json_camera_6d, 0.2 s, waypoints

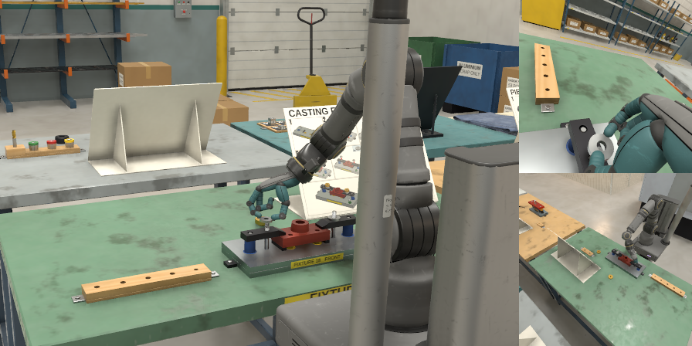R 13 102 1409, -16 98 -8, -94 -13 30, 12, tips 14 22 91, 14 55 92, 5 38 54. Base. Camera 578, 2 -96 -28
{"arm": {"position": [0.013, 0.102, 1.409], "rotation": [-0.286, -0.129, -0.950, -0.944, -0.131, 0.302], "gripper": 0.012, "thumb": [0.014, 0.022, 0.091], "index": [0.014, 0.055, 0.092], "middle": [0.005, 0.038, 0.054]}, "base": [0.000, 0.000, 0.000]}

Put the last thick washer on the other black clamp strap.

{"arm": {"position": [0.013, 0.107, 1.411], "rotation": [-0.286, -0.130, -0.950, -0.944, -0.131, 0.302], "gripper": 0.000, "thumb": [0.014, 0.026, 0.090], "index": [0.015, 0.051, 0.090], "middle": [0.005, 0.038, 0.054]}, "base": [0.000, 0.000, 0.000]}
